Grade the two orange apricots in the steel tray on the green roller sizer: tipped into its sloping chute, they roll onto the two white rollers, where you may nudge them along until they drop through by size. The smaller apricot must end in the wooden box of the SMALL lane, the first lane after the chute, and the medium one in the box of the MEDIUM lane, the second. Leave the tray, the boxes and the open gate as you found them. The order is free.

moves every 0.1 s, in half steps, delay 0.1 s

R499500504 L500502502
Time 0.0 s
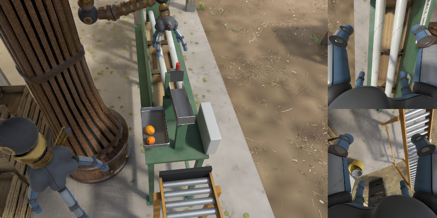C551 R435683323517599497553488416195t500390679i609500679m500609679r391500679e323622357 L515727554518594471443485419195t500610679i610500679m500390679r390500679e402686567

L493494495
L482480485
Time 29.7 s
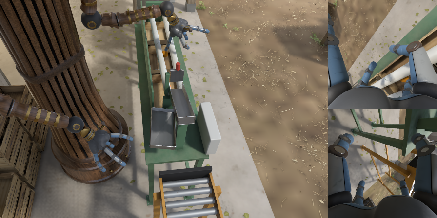C551 R445800413564575485541450424195t500390679i610500679m500609679r391500679e321680419 L545741584549586511505510401063t500541678i646500658m500459679r357499660e408688558

Lr497501497
hold
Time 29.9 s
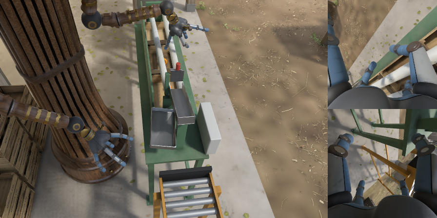C551 R445800413564575485541450424195t500390679i610500679m500609679r391500679e321680419 L544741587549586512505511401063t500541678i646500658m500459679r356499659e408688558

Lr498500498
Lr496500496
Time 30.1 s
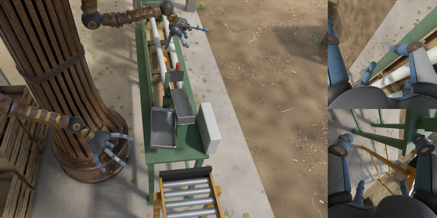C551 R445800413564575485541450424195t500390679i610500679m500609679r391500679e321680419 L544741587549586512505511401063t500541678i646500658m500459679r356500660e408688558

hold
Lr497500497
L498502500
hold
Lr497500497
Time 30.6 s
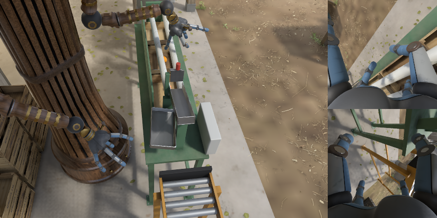C551 R445800413564575485541450424195t500390679i610500679m500609679r391500679e321680419 L544741586549586512505511401063t500541678i646500658m500459679r357500661e408688558

L498502502
hold
L498490502t500507500m500493500r497500497
L498468500t500512500m500488500
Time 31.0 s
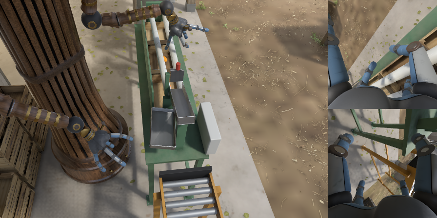C551 R445800413564575485541450424195t500390679i610500679m500609679r391500679e321680419 L544741587549586512505511401063t500541678i646500658m500459679r358500661e408688558

L498446500t500516500m500483500
L498428500t500517500m500482500r497500497
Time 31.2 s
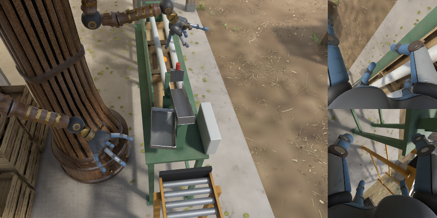C551 R445800413564575485541450424195t500390679i610500679m500609679r391500679e321680419 L544738586549586512505511401074t500547678i646500658m500453679r359500662e408688558

L490420496t500517500m500482500
L477418490t500518500m500482500r497500497
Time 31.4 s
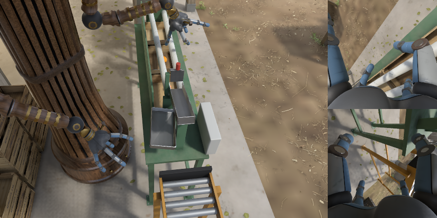C551 R445800413564575485541450424195t500390679i610500679m500609679r391500679e321680419 L544730586549586512505511401096t500558678i646500658m500443679r359500662e409689558

L466426484t500518500m500481500r497500497
L455438478t500518500m500481500r497500497
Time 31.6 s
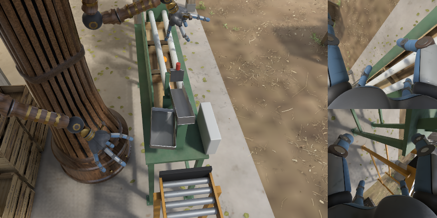C551 R445800413564575485541450424195t500390679i610500679m500609679r391500679e321680419 L542720585549586512505511401118t500569679i646500658m500432679r361500663e409688558

L455454478t500517500m500481500r497500497
L466470484t500515501m500482500r496500496
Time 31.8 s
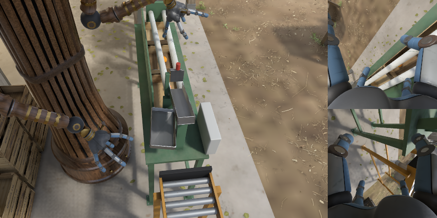C551 R445800413564575485541450424195t500390679i610500679m500609679r391500679e321680419 L537713583550586512505511401141t500581679i646500658m500420679r362500664e406688558

L479484490t500516501m500482500
L490496496t500519500m500482500r494500495
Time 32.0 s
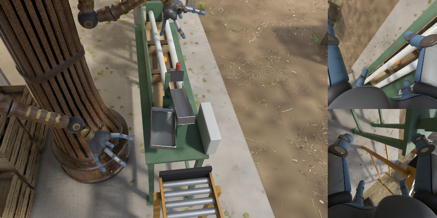C551 R445800413564575485541450424195t500390679i610500679m500609679r391500679e321680419 L533709581550586512505511401163t500592679i646500658m500408679r363500665e403688559

Lt500511500
Lt500506500
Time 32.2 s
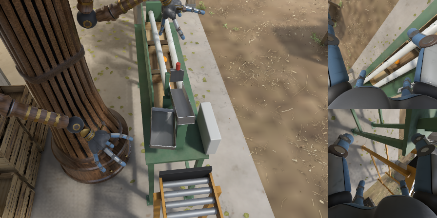C551 R445800413564575485541450424195t500390679i610500679m500609679r391500679e321680419 L532708580549586512505511401187t500603680i646500658m500396679r363500665e402687559

Lt500503500r495500496
Lt500502500r495500496
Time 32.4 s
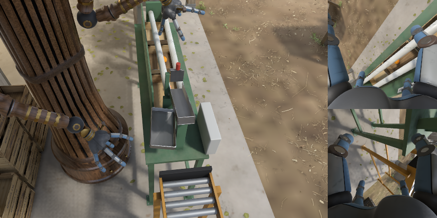C551 R445800413564575485541450424195t500390679i610500679m500609679r391500679e321680419 L532708580549586512505511401195t500609679i646500658m500390679r361500664e402687559

Lt500500499r495500496
Lr496500496
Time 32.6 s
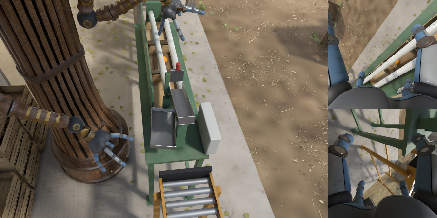C551 R445800413564575485541450424195t500390679i610500679m500609679r391500679e321680419 L532708580549586512505511401195t500611679i646500658m500390679r359500662e402687559

Lr497500497
hold
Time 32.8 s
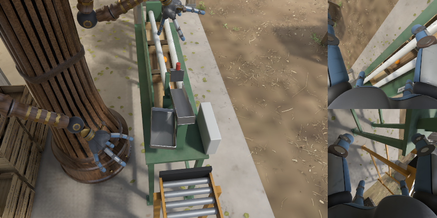C551 R445800413564575485541450424195t500390679i610500679m500609679r391500679e321680419 L532708580549586512505511401195t500610679i646500658m500390679r356500660e402688559

hold
hold
